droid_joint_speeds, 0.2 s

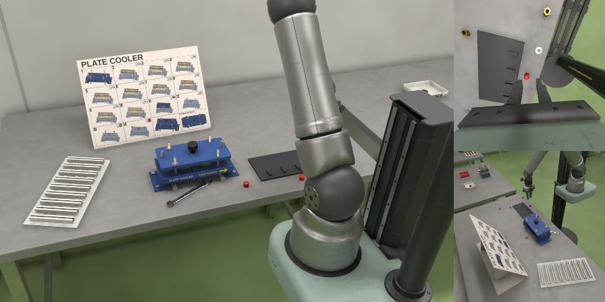R joints 83 35 -38 123 40 35 11, -137 -379 91, 1 0 -100, -32 95 0, 28. Torso joints 573. Camera 461 558 856, -27 -77 -57, -95 32 2

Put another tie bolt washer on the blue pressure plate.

[0.60, 0.34, 0.12, -0.17, 0.33, -0.09, -0.22, 0.75, 0.000]
